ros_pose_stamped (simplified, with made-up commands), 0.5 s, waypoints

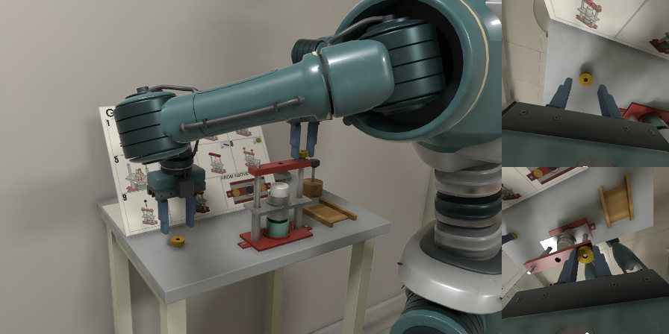R 342 -70 194, 0 0 -100, -45 -89 0, 28. L 499 159 51, 1 0 -100, -27 -96 0, 48. Base. Camera -137 752 473, 57 -76 -32, -79 -61 3
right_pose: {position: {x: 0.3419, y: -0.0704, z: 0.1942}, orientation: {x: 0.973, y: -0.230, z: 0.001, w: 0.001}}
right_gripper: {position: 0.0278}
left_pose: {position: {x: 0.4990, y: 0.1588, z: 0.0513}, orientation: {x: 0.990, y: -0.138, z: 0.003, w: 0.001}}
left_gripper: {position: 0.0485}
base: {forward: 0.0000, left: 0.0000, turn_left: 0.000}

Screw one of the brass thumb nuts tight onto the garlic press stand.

right_pose: {position: {x: 0.3437, y: -0.0719, z: 0.1941}, orientation: {x: 0.800, y: -0.601, z: -0.003, w: -0.001}}
right_gripper: {position: 0.0000}
left_pose: {position: {x: 0.4994, y: 0.1585, z: 0.0512}, orientation: {x: 0.990, y: -0.138, z: 0.003, w: 0.000}}
